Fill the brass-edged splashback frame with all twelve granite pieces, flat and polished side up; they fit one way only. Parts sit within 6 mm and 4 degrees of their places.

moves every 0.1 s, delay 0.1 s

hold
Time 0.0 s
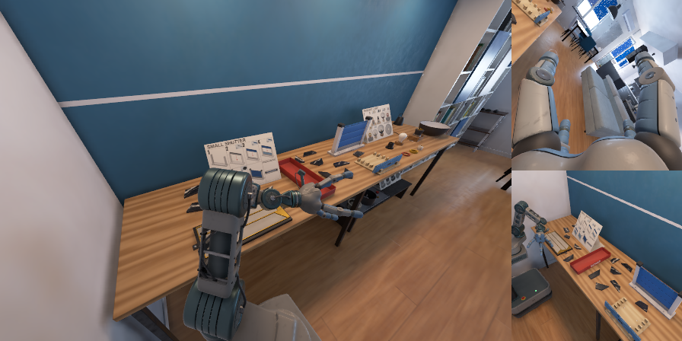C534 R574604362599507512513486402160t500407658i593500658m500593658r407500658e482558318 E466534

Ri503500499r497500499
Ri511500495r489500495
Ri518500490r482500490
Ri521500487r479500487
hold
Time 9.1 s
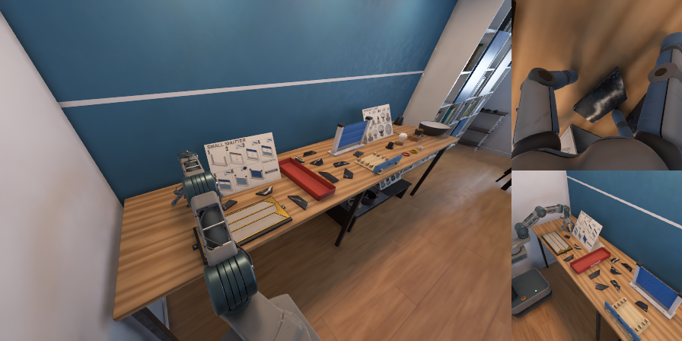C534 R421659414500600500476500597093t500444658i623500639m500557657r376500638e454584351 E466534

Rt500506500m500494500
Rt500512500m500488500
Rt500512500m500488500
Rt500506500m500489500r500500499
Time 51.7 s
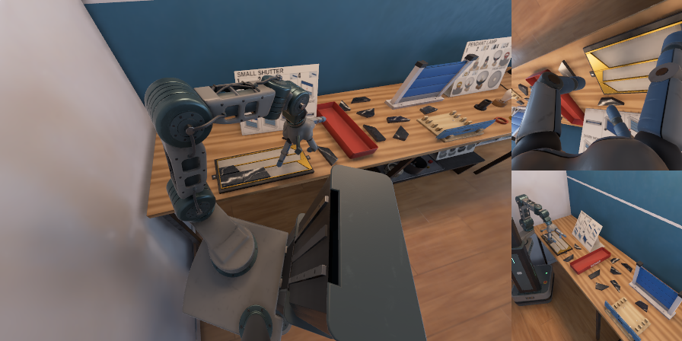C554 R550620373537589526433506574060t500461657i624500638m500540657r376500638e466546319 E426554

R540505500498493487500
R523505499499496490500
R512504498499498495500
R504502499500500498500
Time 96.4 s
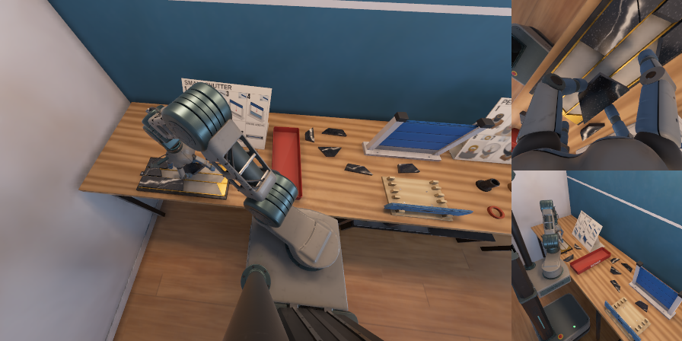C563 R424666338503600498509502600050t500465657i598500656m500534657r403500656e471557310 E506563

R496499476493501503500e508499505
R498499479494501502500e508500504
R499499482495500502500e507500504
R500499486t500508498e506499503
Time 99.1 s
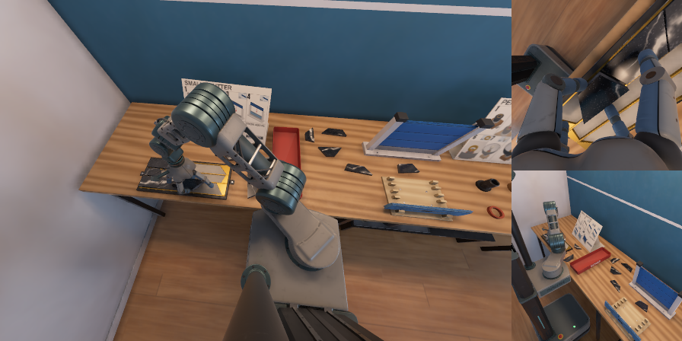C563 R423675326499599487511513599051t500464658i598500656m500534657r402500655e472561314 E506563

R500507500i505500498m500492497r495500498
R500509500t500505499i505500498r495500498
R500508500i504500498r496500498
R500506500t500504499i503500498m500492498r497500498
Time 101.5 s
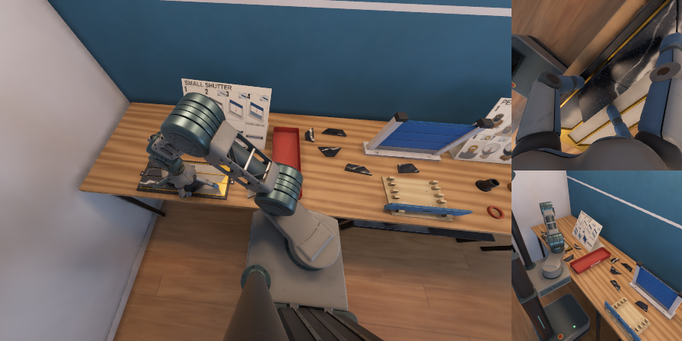C563 R422681327500600501511499599062t500459657i624500639m500540658r377500639e467562309 E506563

R500500500
Rr499500499
R500498500
R500495500t500501500m500498500
R501488500t500504499i499500501m500493498r502500502
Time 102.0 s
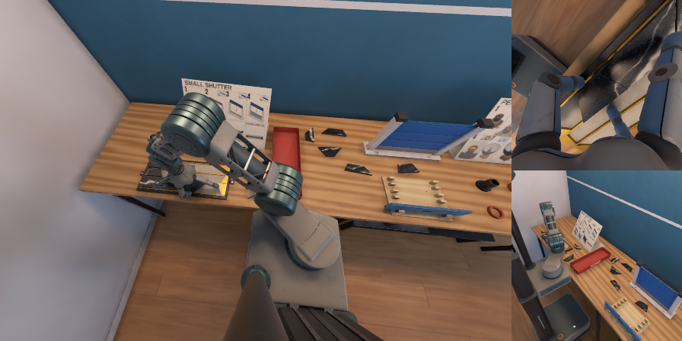C563 R422680327500600501511499599062t500459657i624500638m500540658r376500638e468562309 E506563

R502480501t500505500i500500499m500496500r499500500
R507471503501500500500t500503499i499500500m500496499r501500501
R515464506502500501500t500502501i501500499m500500501r499500499
R528463511504500502500t500502499i499500501m500496499r501500501
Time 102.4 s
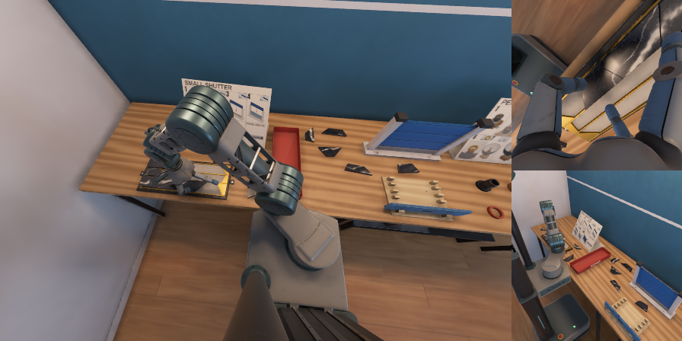C563 R425669328499600503511497599053t500464657i623500638m500535657r377500639e476555307 E506563

R541467517506501502500t500499500i501500500m500501500r499500499
R551476522509501503500t500500501m500501500
R558485525511501505500t500500501
R561492525513500506500
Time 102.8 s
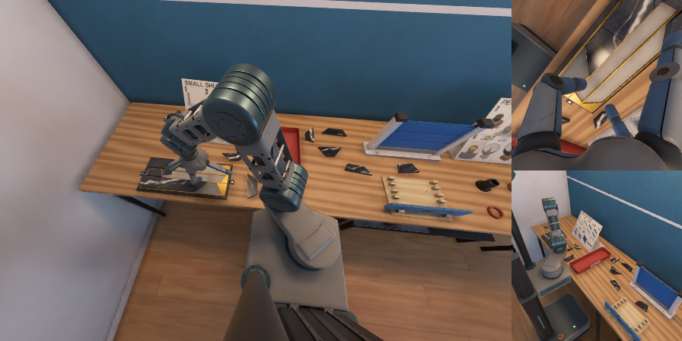C563 R445658337493599515513486598052t500464658i624500638m500535657r376500638e498544304 E506563

R560497525514500506500
R551500521513501505500e546495499
R542501518511501504500e541499507
R538501517509501504500e540501511
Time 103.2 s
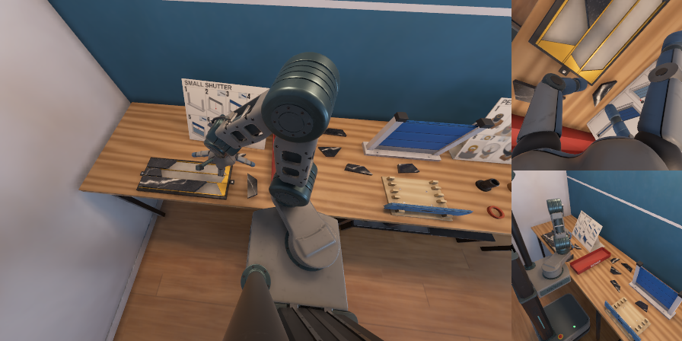C563 R467657347485593534515469594052t500464658i624500638m500535657r376500638e518541304 E506563

R543501518509500504500e543502509
R551500520510500505500e547501503
R558500523509500505500e549502499
R560500525507501504500e548502497
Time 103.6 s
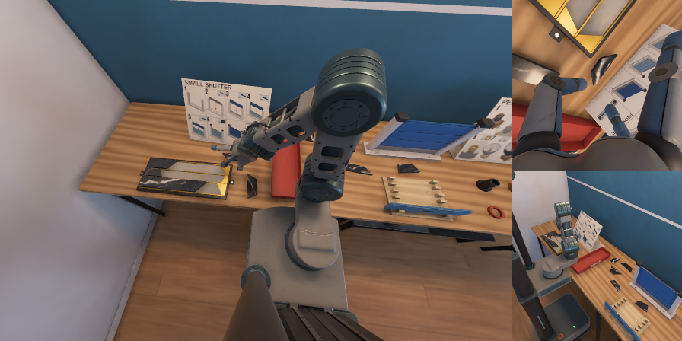C563 R488657356479586546518457589052t500464658i624500638m500535657r376500638e537542306 E506563

R561501526504501502500e546502495
R561500526502501501500e545503494
R561500527
R561500527e539505495
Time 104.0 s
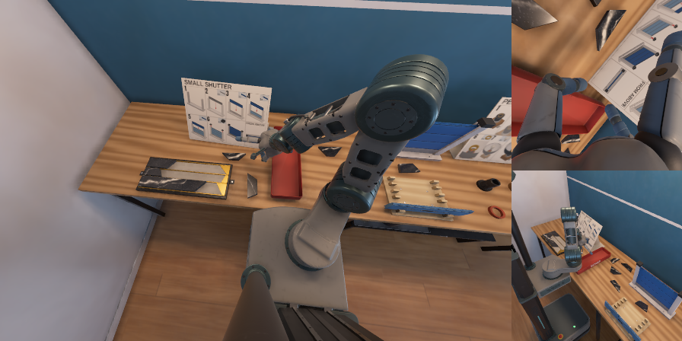C563 R514656367478584550520454586052t500464658i624500638m500535657r376500638e555543304 E506563

R561500528499501500500e537507496
R562499526498501500500
R561499527495500499500
R560500529493500497500
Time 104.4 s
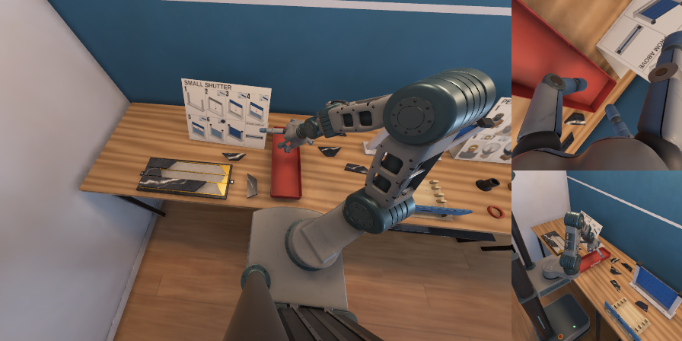C563 R539657379478586547520457588052t500464658i624500638m500535657r376500638e569546304 E506563

R561500528490501496500
R560499528488501495500
R560500529486501493500
R560500529485501492500
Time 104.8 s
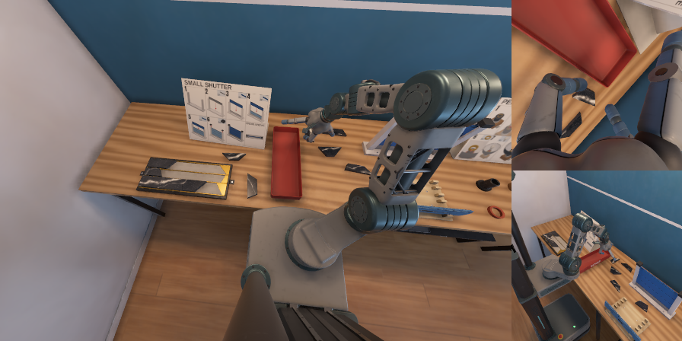C563 R566657390485594532518471594052t500464658i624500638m500535657r376500638e578550314 E506563

R559503528484501493500
R559507528485501493500
R558514528487501493500
R555520527489501494500
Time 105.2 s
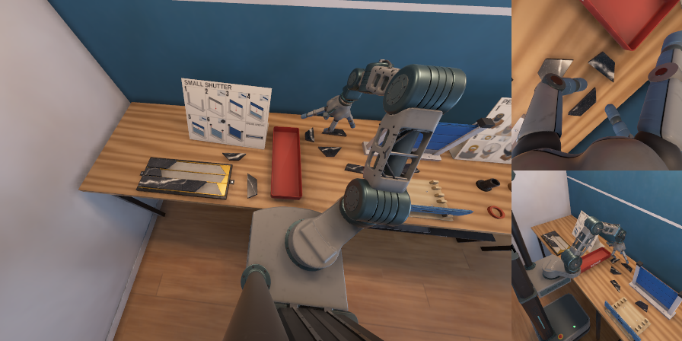C563 R591660401495599510516491598052t500464658i624500638m500536657r376500638e584561332 E506563

R548525523491501495500
R538528518494501496500
R524526512497501497500
R512521507
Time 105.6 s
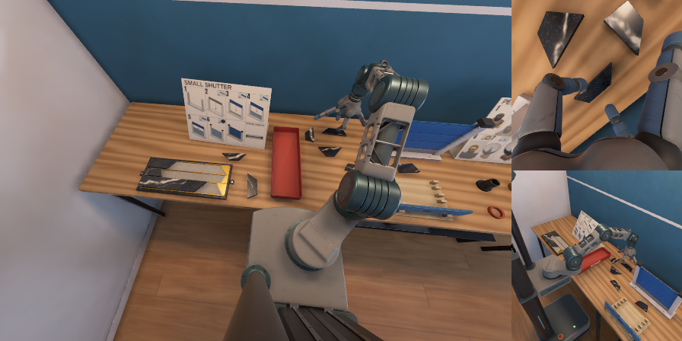C563 R608671408499600499517501598052t500464658i624500638m500536657r376500638e589577345 E506563

R504514504
R501507502
hold
R499501500
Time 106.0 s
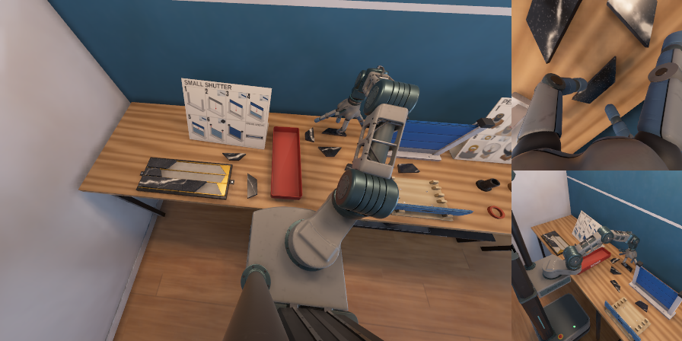C563 R610675409500600500517500598052t500464658i624500638m500536657r376500638e589580347 E506563

hold
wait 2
R500501500
R500504500
R500511500
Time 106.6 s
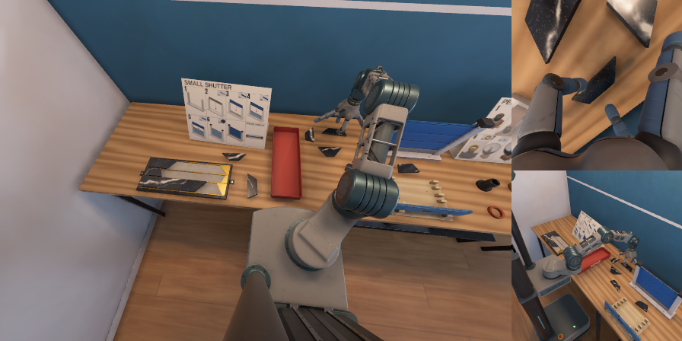C563 R610675409500600500517500598052t500464658i624500638m500536657r376500638e589580347 E506563

R500516499500499500500t500501499
R500518499t500504499i499500501m500495499r502500502
R500518499t500503500i500500499m500497500r500500501
R499513500t500502500i499500500
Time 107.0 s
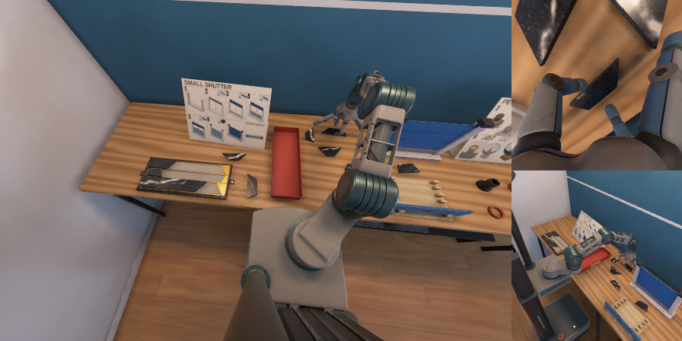C563 R610682409500600500517500599048t500467657i624500638m500534657r377500639e590584349 E506563

R499507500t500499501i501500499m500501501r499500499
Rt500503499i499500501m500496499r501500500
Rt500500501i501500500m500499500r500500499
R500500500t500505500m500496500r500500499
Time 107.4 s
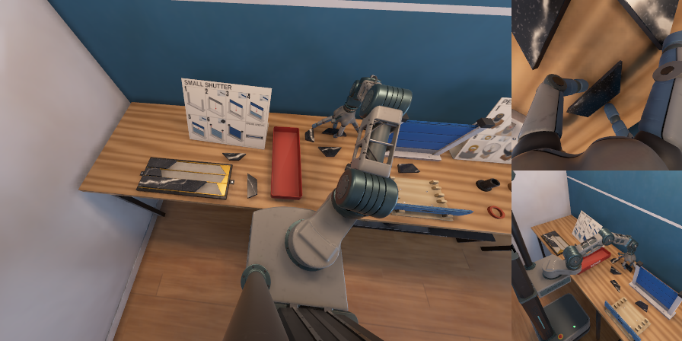C563 R609685409500600500517500599044t500469657i624500638m500531657r377500639e590585349 E506563

Rm500497501
Rt500506500m500496501r499500500
Rt500505500m500496500
Rt500501500m500499500
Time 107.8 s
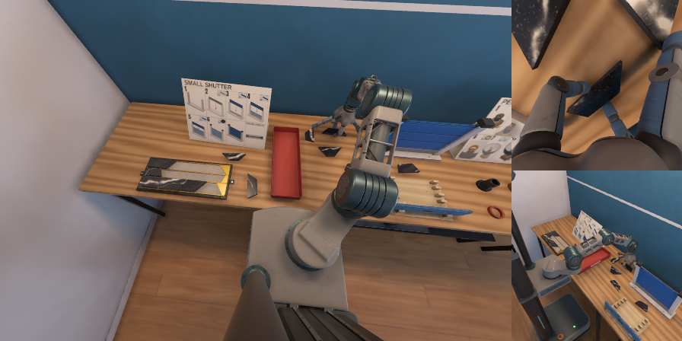C563 R609685409500600500517500599037t500473658i624500638m500529658r376500638e590585349 E506563

Rt500503498i499500501m500494497r502500502
Rt500506497i496500504m500489495r505500504
Rt500508496i493500506m500487494r507500506
Ri493500506m500488495r507500506
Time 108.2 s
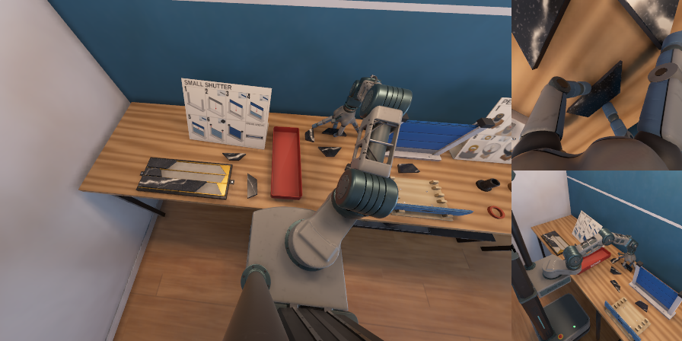C563 R609685409500600500517500599034t500474657i622500640m500527657r379500641e590585349 E506563

Ri493500505m500488495r507500505
Ri493500505r507500505
Ri493500505r507500505
Ri493500505r507500505
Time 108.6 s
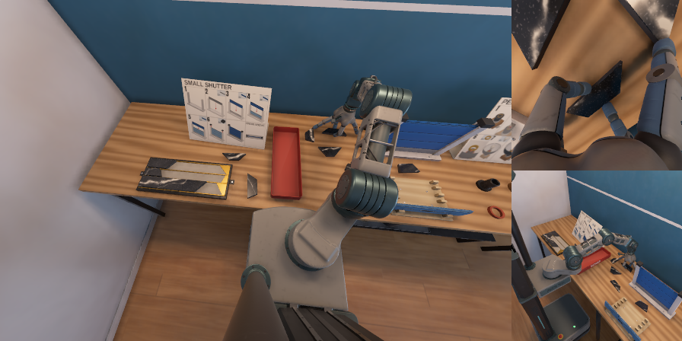C563 R609685409500600500517500599034t500474657i613500647m500527657r387500647e590585349 E506563

Ri493500505r507500505
R500498500i493500504r506500504
R500495500
R500488500i497500502r501500500e501496496
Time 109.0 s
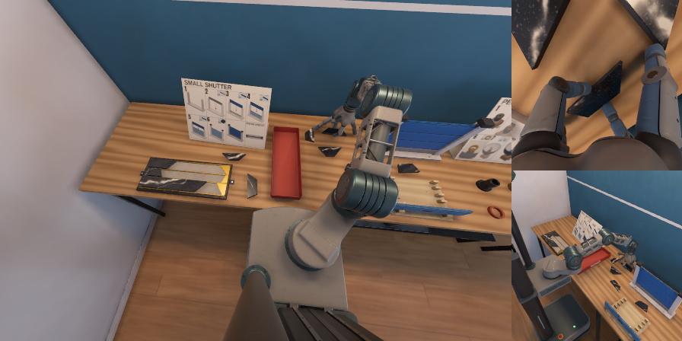C563 R609684409500600500517500599034t500474657i605500652m500527657r395500653e590584349 E506563

R498480500i496500502e500491494
R493470497500497500500r501500500
R485462494501493501500i498500501r503500502
R471459488503487502500i498500501r505500502
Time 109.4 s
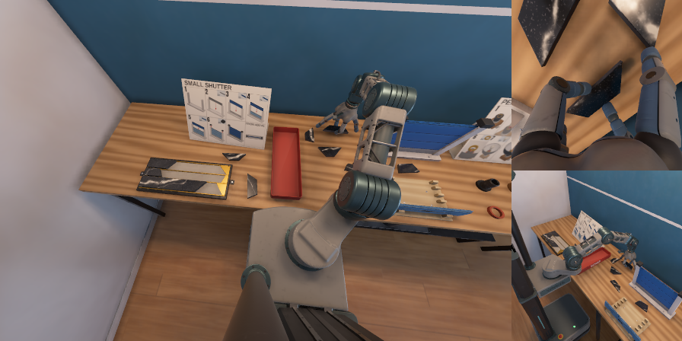C563 R607675408500600500513500599034t500474657i600500655m500527657r396500653e588577344 E506563

R459460483506482503500
R448467478508477504500
R442475475510474505500r502500501
R439485473513473505500
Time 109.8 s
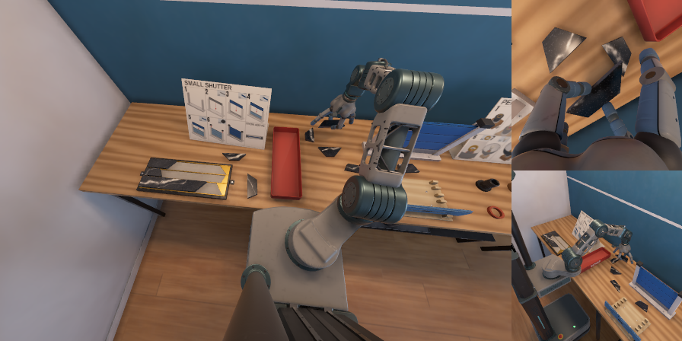C563 R589660401495599510485490598034t500474657i599500655m500527657r401500655e582560329 E506563

R438492471515473504500e489478458
R438497471517473503500
R438499471518473503500
R438500472518474501500
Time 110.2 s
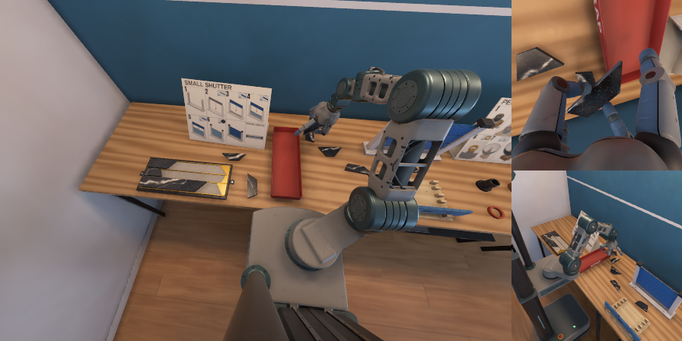C563 R562657390483594528450467580034t500474657i599500655m500527657r402500656e577551313 E506563

R438501472517474499500
R438500474516475497500
R438500475515476494500
R437500477513476492500
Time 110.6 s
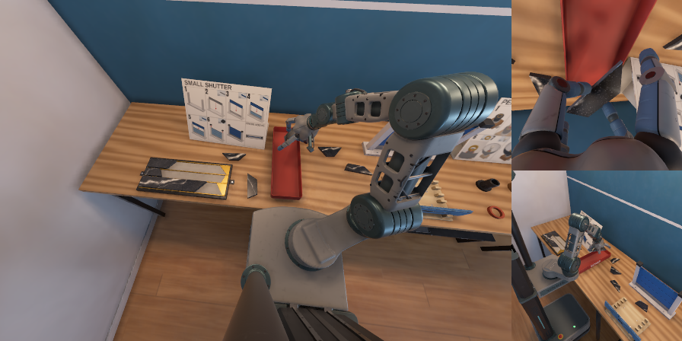C563 R535657379472586543424453545034t500474657i599500655m500527657r402500656e568547305 E506563

R436500478511476490500
R436499479509477489500
R436499479508477488500e467502500
R435499480508477488500e466504500
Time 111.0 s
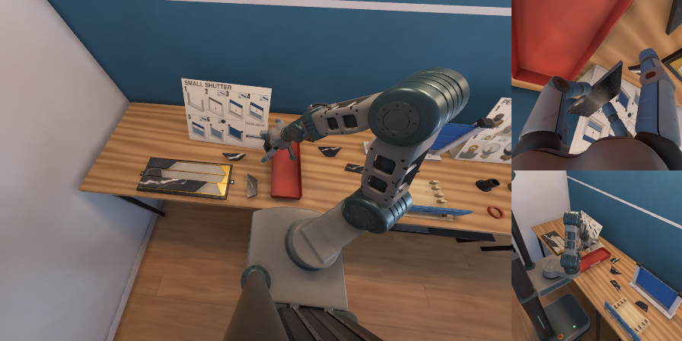C563 R508657370470584546408462508034t500474657i599500655m500527657r402500656e555547304 E506563

R436500480507477487500
R435500481505477487500
R434499482503476486500
R435499484499475485500
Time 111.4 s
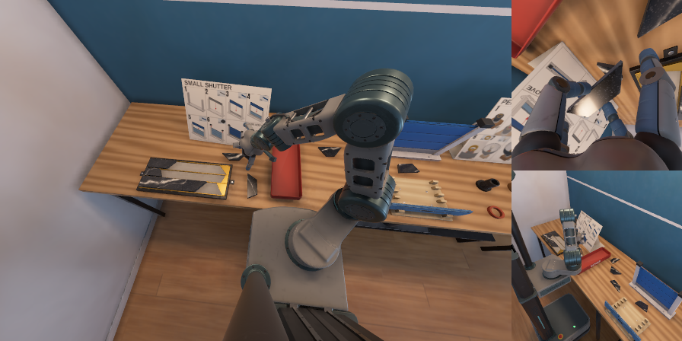C563 R480657361470585543406481473034t500474657i599500655m500527657r402500656e538550307 E506563

R435499485496475485500
R434499487492474485500
R433498487489473486500
R433499489487472487500
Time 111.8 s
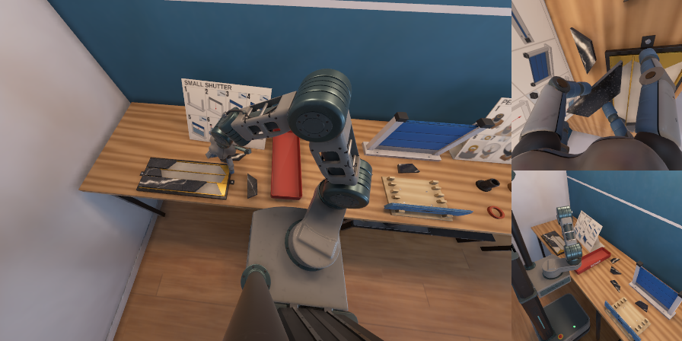C563 R452657355478594525421497439034t500474657i599500655m500527657r402500656e517555315 E506563

R433500489486472489500e437531527
R432503489485472491500e436538527
R434507488486472494500e433544526
R441512489489475496500
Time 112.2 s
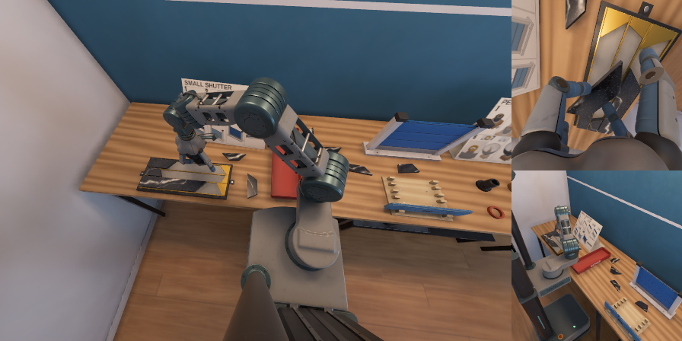C563 R424658349490599497451492413034t500474657i599500655m500527657r402500656e489571326 E506563

R447516490491478499500
R456519491493482501500
R465522493495486501500
R472522494496489501500
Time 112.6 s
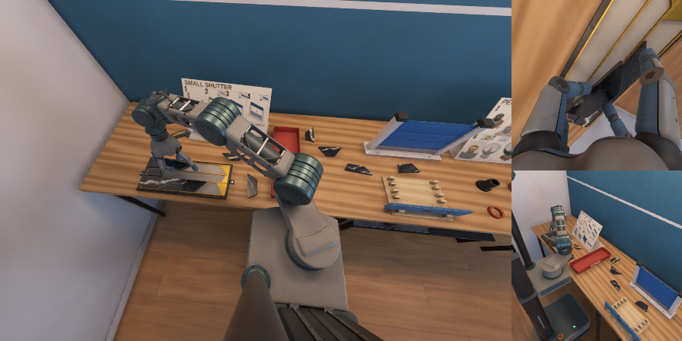C563 R403666344497598482480481404034t500474657i599500655m500527657r402500656e467587330 E506563

R482519496498493502500
R491516499499497501500
R498509502500499501500
hold
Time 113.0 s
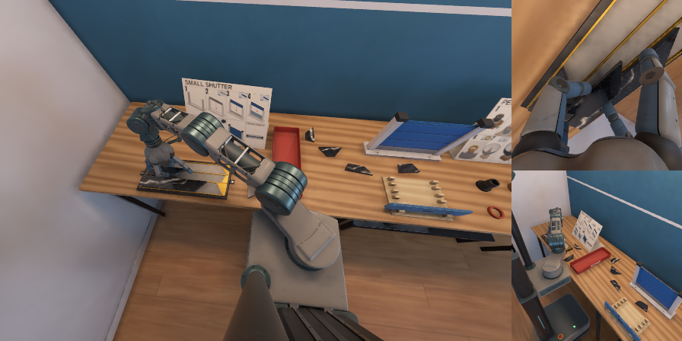C563 R396674343498598478489478403034t500474657i599500655m500527657r402500656e459595329 E506563

R499500500
hold
hold
hold
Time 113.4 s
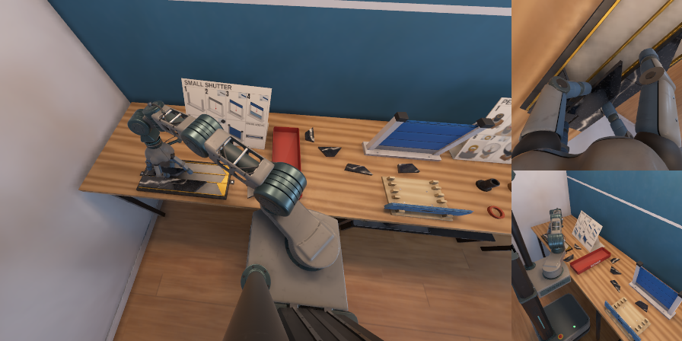C563 R396674343497598479490478403034t500474657i599500655m500527657r402500656e460595329 E506563

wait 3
Rt500506498i499500500
Rt500505498m500490496e497496498
Rt500504499m500491497e496492496
Rt500504499i501500499m500492497r498500499e495491495
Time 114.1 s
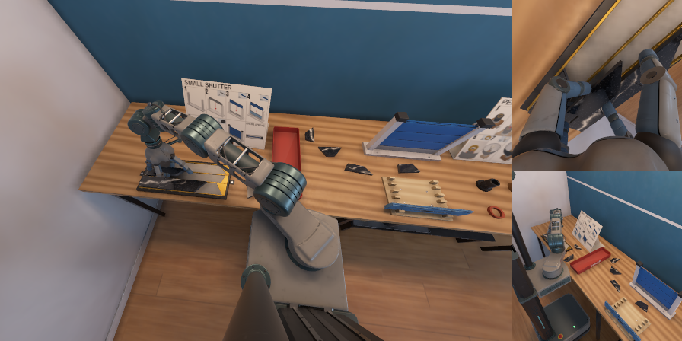C563 R396675343497598478490478403035t500474657i598500656m500527657r402500656e460595329 E506563

R500499500499500499500t500504499i503500498m500493498r496500498e494495494
R499499501i505500498m500494498r495500497
R498500499t500504499i505500498r495500497
R500502501499500500500i505500498r495500498e494512496
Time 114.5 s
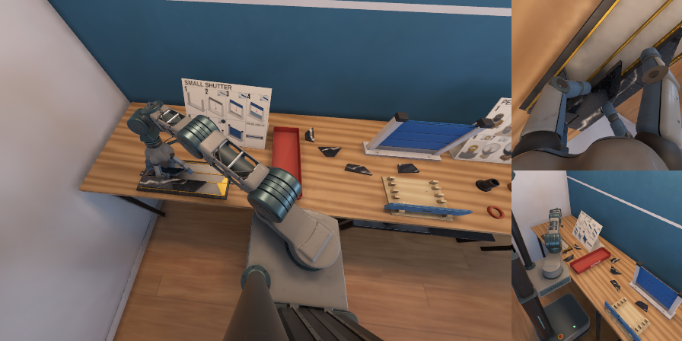C563 R396675343498597478490477403035t500473658i603500653m500527657r398500653e457595327 E506563

R501505502i504500498m500494498r496500498e494515496
R499509499i503500498m500495498r497500498e495511495
R500509499e496499497
R501507501i502500499r498500499e499492498
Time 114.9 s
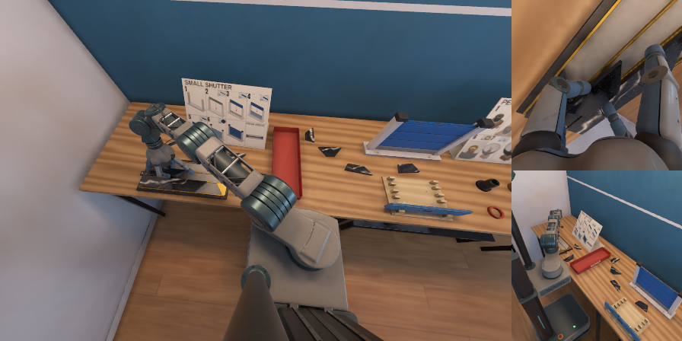C563 R396678343498597476490476403035t500473658i607500651m500527657r393500651e455598325 E506563

R500504501e500495500
R499502501i501500499
R499501502i501500499r499500499
R499500502501500500500
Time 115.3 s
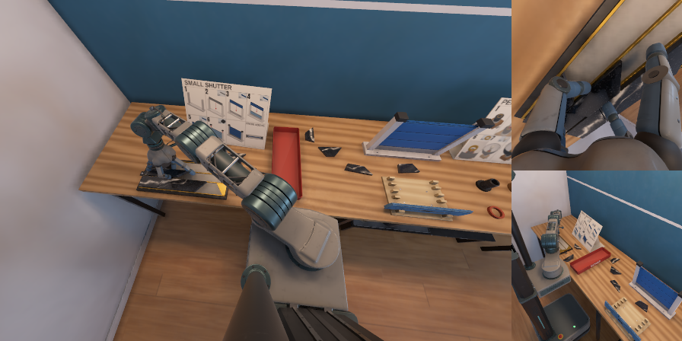C563 R395680343498597477490476403035t500473658i608500650m500528657r392500650e455599326 E506563

R500500502
R500501502t500502499m500496499
Rt500500499m500499500
Rt500498500i499500500m500501500r500500501
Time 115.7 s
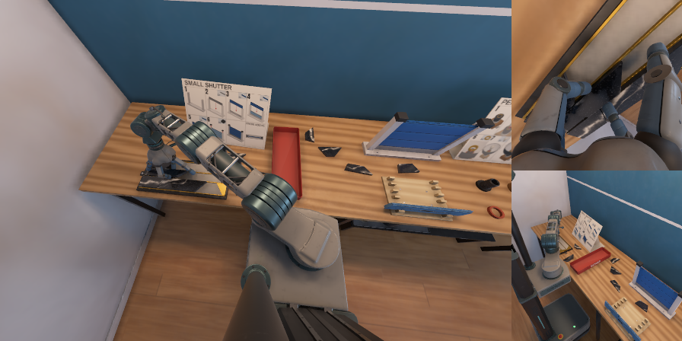C563 R395680344498597477490477403036t500474657i609500650m500529658r391500649e455599326 E506563

Rt500496501m500503500
Rt500495501m500504500
Rt500496500r499500499
Rr498500498
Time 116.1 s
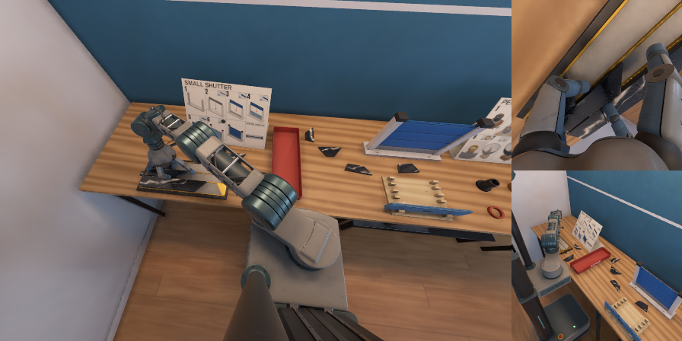C563 R395680344498597477490477403044t500470658i608500650m500532658r391500650e455599326 E506563

hold
Rt500498500r501500501
Rr502500501
hold
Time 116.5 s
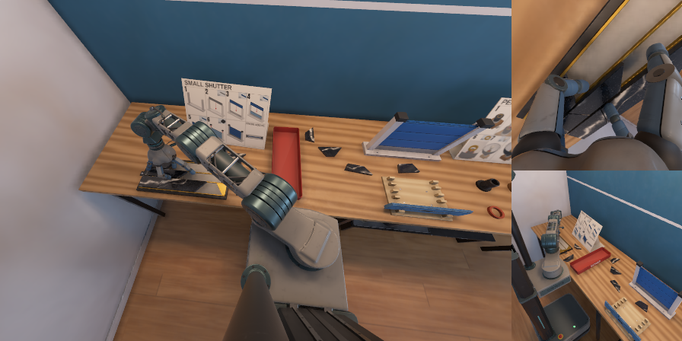C563 R395680344498597477490477403045t500468657i608500650m500533658r390500650e455599326 E506563

Rt500498501m500501500
Rm500501499
R499499500
R498494500502500500500m500499500
R498487499506500499500
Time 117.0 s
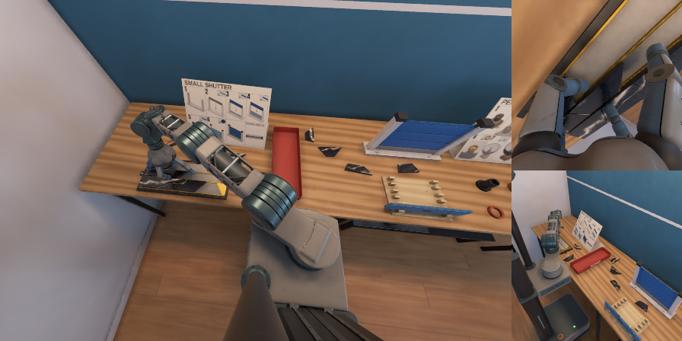C563 R395679344498597478490478403048t500467658i608500650m500534657r392500650e455597325 E506563

R499476498513500499500i505500497r494500496
R501470498517500499500t500501499i508500495r489500493
R501475499514500499500i509500494r489500492
R501485500509500499500i509500493r491500493
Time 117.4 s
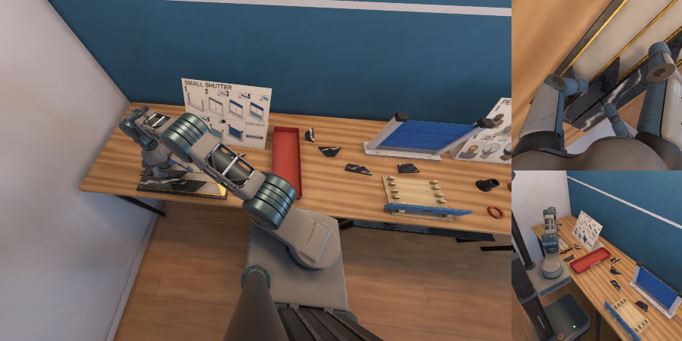C563 R395670344499600495489495401046t500467658i613500646m500533657r384500645e454578314 E506563

Ri508500493r494500495
R500497500i507500495
hold
hold
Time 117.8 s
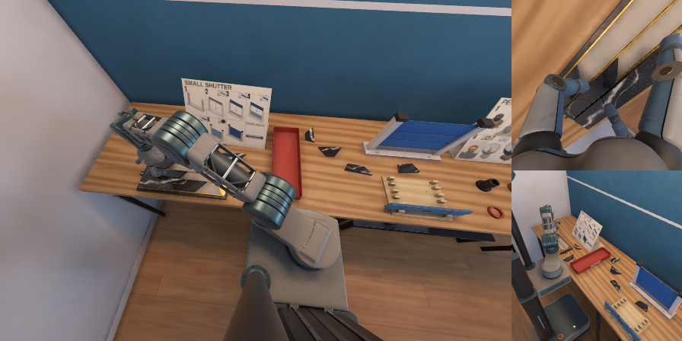C563 R395667344499600500489500401046t500468657i623500639m500532657r377500639e455576312 E506563

Rr499500499
R504501503
R510502509
R519502517
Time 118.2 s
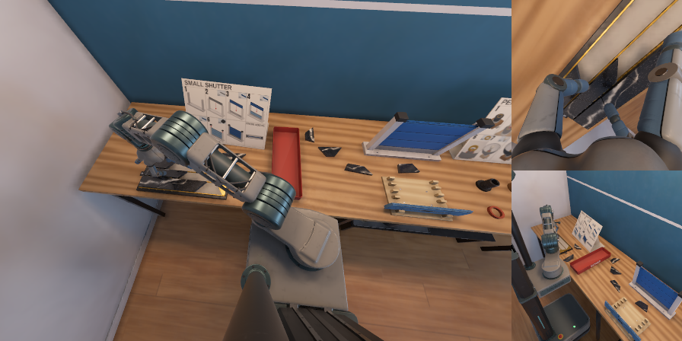C563 R396667345500600500489500401046t500468657i624500638m500532657r376500638e456575313 E506563

R528503523500499500500e519491518
R538504527e526489523
R548505530500498500500e533487526
R555505530e538486526
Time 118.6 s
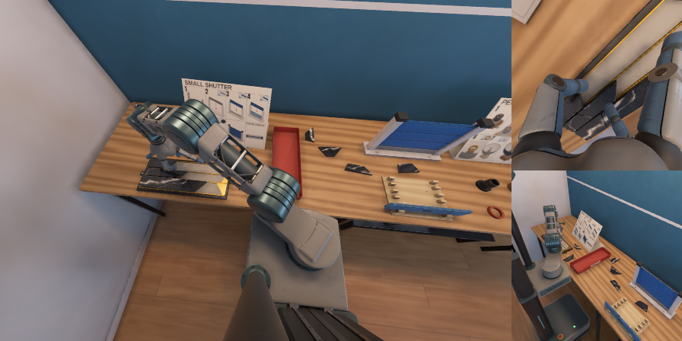C563 R409669355500600500490500400046t500468657i624500638m500532657r376500638e466571321 E506563

R561506527500498500500e543485524
R566506524e546485522
R568505519500499499500e548486518
R566505513499499499500e547488514
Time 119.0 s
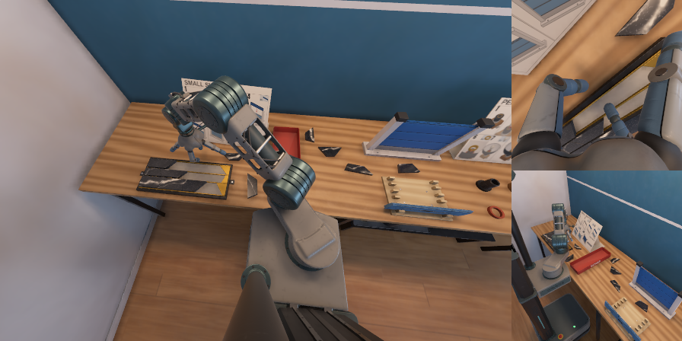C563 R436672366500600501493501400046t500468657i624500638m500532657r376500638e486564331 E506563

R562505508499498500500e544488509
R555504504e539488505
R546503501e532491503
R534502499e524494501
